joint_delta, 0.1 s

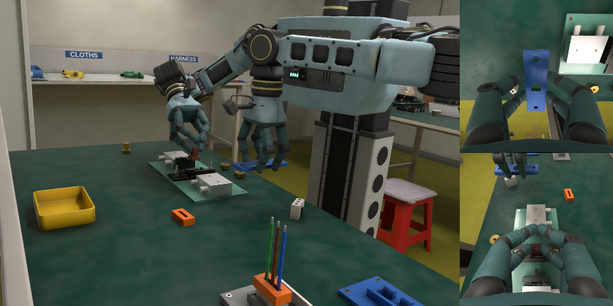R joints 20 52 -29 124 87 -64 52, 409 -82 94, 13 76 -64, 99 -16 0, 0, tips 19 -4 131, 19 8 131, -19 13 130, -19 -14 131. L joints 85 43 -86 119 -93 92 -24, 393 117 97, 0 0 -100, -16 -99 0, 28, tips 18 22 131, 19 -23 131, -19 -23 131, -19 22 130. Torso joints 638. Base. Camera 934 649 319, -63 -73 -27, -77 64 6

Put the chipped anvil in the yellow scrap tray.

R504497499496500498499500t500502499i500496498m500495499r500505498 L500500500500501501500485t500484495i500526489m500524490r500477491 B500500500
